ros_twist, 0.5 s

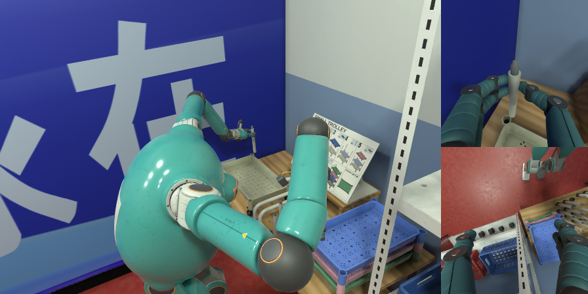R 342 -276 1100, 0 0 -100, 0 100 0, 126, tips 0 -75 146, 12 74 147, -12 74 147. L 410 786 818, 74 57 -35, 61 -79 2, 13, tips 0 14 145, 12 -15 146, -12 -16 146. Base. Camera 87 -877 1660, 7 88 -48, 99 -13 -10

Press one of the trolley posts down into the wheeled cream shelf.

right_twist: {linear: {x: 0.000, y: 0.000, z: 0.000}, angular: {x: 0.00, y: 0.00, z: 0.00}}
right_gripper: {position: 0.126}
right_thumb: {thumb_x: 0.000, thumb_y: 0.000, thumb_z: 0.000}
right_index: {index_x: 0.000, index_y: 0.000, index_z: 0.000}
right_middle: {middle_x: 0.000, middle_y: 0.000, middle_z: 0.000}
left_twist: {linear: {x: -0.021, y: 0.018, z: -0.015}, angular: {x: -0.04, y: 0.09, z: 0.00}}
left_gripper: {position: 0.000}
left_thumb: {thumb_x: 0.000, thumb_y: 0.000, thumb_z: 0.000}
left_index: {index_x: 0.000, index_y: 0.000, index_z: 0.000}
left_middle: {middle_x: 0.000, middle_y: 0.000, middle_z: 0.000}
cmd_vel: {linear: {x: 0.000, y: 0.000}, angular: {z: 0.000}}
